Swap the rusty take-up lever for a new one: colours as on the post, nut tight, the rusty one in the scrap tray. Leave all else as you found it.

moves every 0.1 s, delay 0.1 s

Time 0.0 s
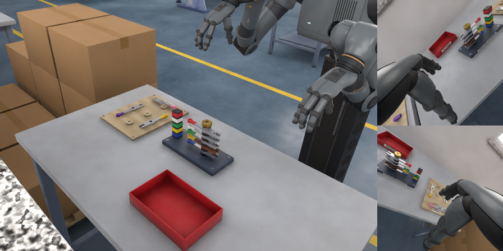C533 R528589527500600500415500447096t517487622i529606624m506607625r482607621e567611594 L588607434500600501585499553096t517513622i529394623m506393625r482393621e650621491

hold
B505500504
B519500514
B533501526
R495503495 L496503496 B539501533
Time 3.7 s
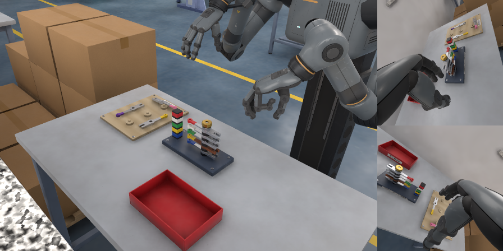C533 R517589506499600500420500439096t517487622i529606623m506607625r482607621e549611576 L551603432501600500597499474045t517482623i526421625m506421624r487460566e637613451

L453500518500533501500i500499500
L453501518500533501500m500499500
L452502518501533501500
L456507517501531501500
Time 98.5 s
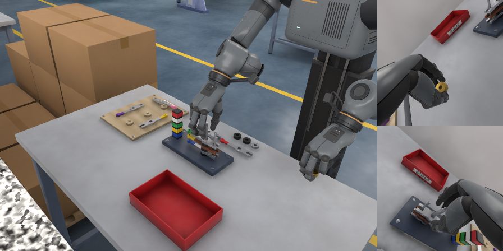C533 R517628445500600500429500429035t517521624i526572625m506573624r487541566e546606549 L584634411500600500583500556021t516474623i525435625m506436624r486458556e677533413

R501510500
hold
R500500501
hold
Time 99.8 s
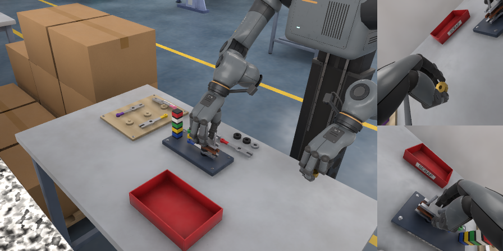C533 R517634445500600500429500429021t517528624i525566625m506565625r487541566e547607550 L584635411500600500583500556021t516474623i525435625m506436624r486458556e677533413

Rt501509497i499491498m500497498r500500499
Rt501513496i499489497m500495497r500500497
Rt502515496m500494497
Rt502515496i499490497m500494498r500500497
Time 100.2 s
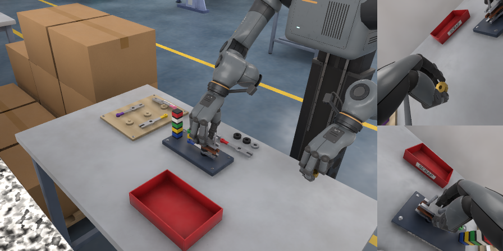C533 R516634445500600500429500429019t516529623i525565625m506564624r487541564e547607550 L584635411500600500583500556021t516474623i525435625m506436624r486458556e677533413

Rr500500497
R501497501i499489497
R501492501t502516495m500494498r500500497
R500485500
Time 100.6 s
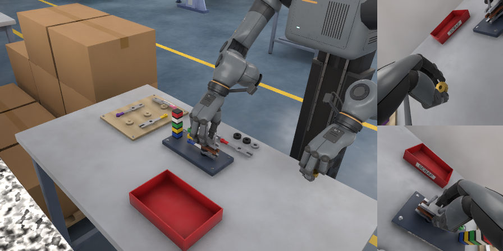C533 R517633446501600500429501429018t517530623i525565625m506564624r487541560e547607550 L584635411500600500583500556021t516474623i525435625m506436624r486458556e677533413

R500477500r500501497
R500473500
R500470500e492492495
R500469500i499488496r500501499
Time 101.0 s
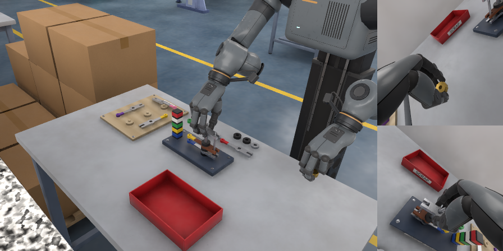C533 R517624445500600500429500429018t517530623i525565625m506564624r487542558e546605548 L584635411500600500583500556021t516474623i525435625m506436624r486458556e677533413

R500469500
R501473507
R503477518
R506488532500502500500
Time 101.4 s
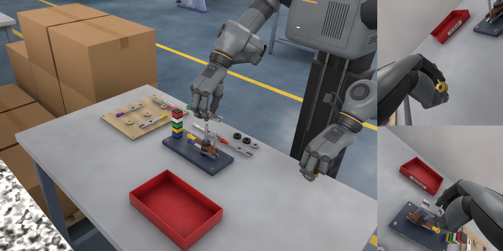C533 R517612447500600500429500429018t516530623i525564625m506564624r486543557e543602546 L584635410500600500583500556021t516474623i525435625m506436624r486458556e677533413

R508500542
R510510548500502500500
R510513549500503500500
R510514549501503500500
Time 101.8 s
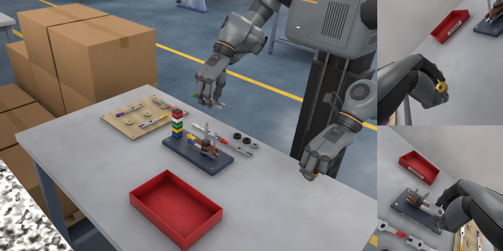C533 R521613468500600499427499432018t516530623i525564625m506564624r486543557e547610564 L584635411500600500583500556021t516474623i525435625m506436624r486458556e677533413

R510516548501503500500e515509547
R509522544501503500500
R508530539501502499500
R506538529
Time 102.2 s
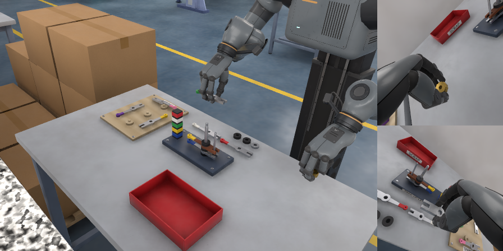C533 R525622487500600500424500435018t516530623i525564625m506564624r486543557e555613584 L584635411500600500583500556021t516474623i525435625m506436624r486458556e677533413

R504545518
R503547509
R502544504
R501535501
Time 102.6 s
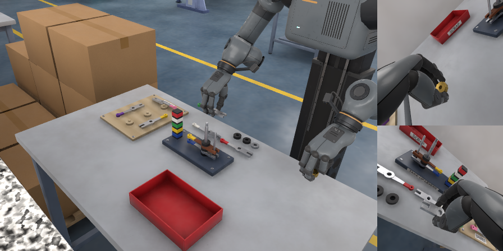C533 R526639492500600500424501435018t516530623i525564625m506564624r486543557e562613593 L584634411500600500583500556021t516474623i525435625m506436624r486458556e677533413

R500524500
R500514500t504516495i499490497m500493497
R500505500
hold
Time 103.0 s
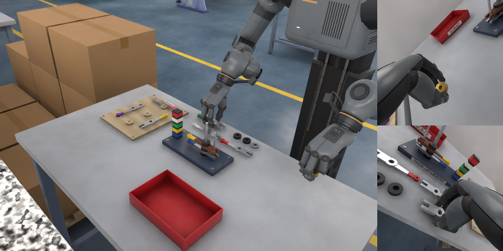C533 R526648492500600500424500435018t516530623i525564625m506563624r486543557e565614595 L584634411500600500583500556021t516474623i525435625m506436624r486458556e677533413

hold
Rt501508498i500495499m500497499
R500501500500499500500t499500500i500499500m500500501
Rt500499500i500501500m500501500
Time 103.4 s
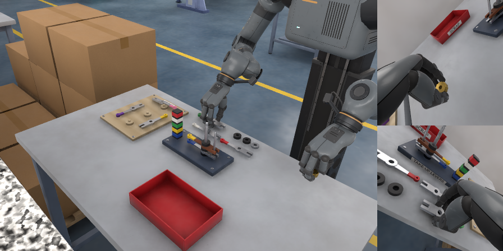C533 R526648492500600500425500434019t516528623i525564625m506564624r486543557e565614596 L584635411500600500583500556021t516474623i525435625m506436624r486458556e677533413

Rt500499500i500502500m500502500
Rt501499500i500503500m500502500
R500499500t501498500i500504500m500503500
R500494500t501493500i501509500m500507500r500499504
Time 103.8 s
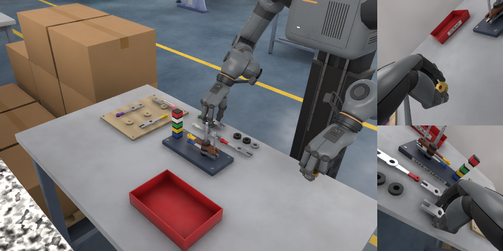C533 R527648492500600500425500434024t516526624i525566625m506566624r486543557e565614596 L584635411500600500583500556021t516474623i525435625m506436624r486458556e677533413

R499485500r500499505e494497500
R499473500t500496500i500504500r500499505
R500463500t500499500r500499505
R499456497r500499505
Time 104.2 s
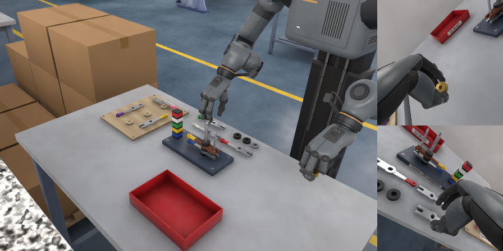C533 R526640492500600500425500434036t517521624i526573625m506572624r487541562e563613595 L584634411500600500583500556021t516474623i525435625m506436624r486458556e677533413

R498451492
R496454482
R494461471500499500500
R492471461500498500500
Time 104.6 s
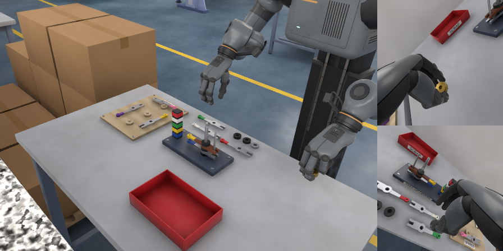C533 R525620487500600500425500434036t517520624i526573625m506572624r487540566e556613586 L584634411500600500583500556021t516474623i525435625m506436624r486458556e677533413

R490481454500498500500
R490488451500498500500e480488454
R490490450500498501500
R490491450499498501500
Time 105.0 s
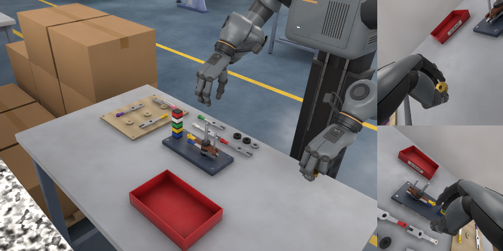C533 R520612464500600501427501432036t517520624i526573625m506572624r487540566e545608560 L584635411500600500583500556021t516474623i525435625m506436624r486458556e677533413

R490494452499498500500
R492505460499498500500
R494516471
R496524485
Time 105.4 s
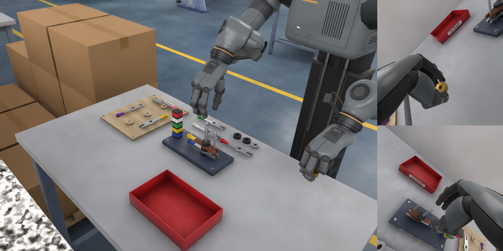C533 R517612448500600501429501430036t517520624i526573625m506572624r487540566e542603548 L584635410500600500583500556021t516474623i525435625m506436624r486458556e677533413

R498528496
R500531501
R500531501
R500530501
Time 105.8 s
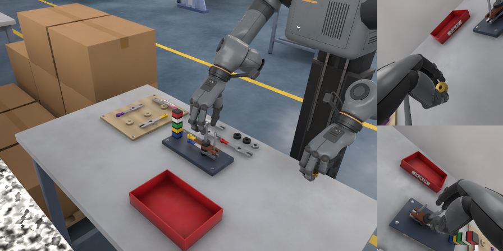C533 R516626446500600500429500430036t517520624i526573625m506572624r487540566e545605549 L584634411500600500583500556021t516474623i525435625m506436624r486458556e677533413

R500528501 L500500500
R500521500
R501514500500499500500
R501507501
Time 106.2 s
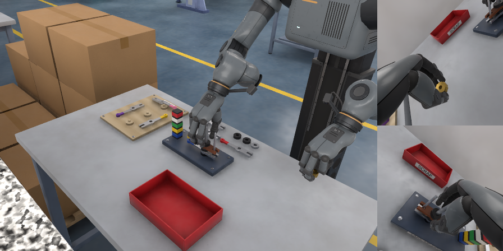C533 R517635445500600500429500430036t517520624i526573625m506572624r487540566e547607550 L584635411500600500583500556021t516474623i525435625m506436624r486458556e677533413

Lt503483496
hold
hold
R499501500t500505500i500495500m500495500
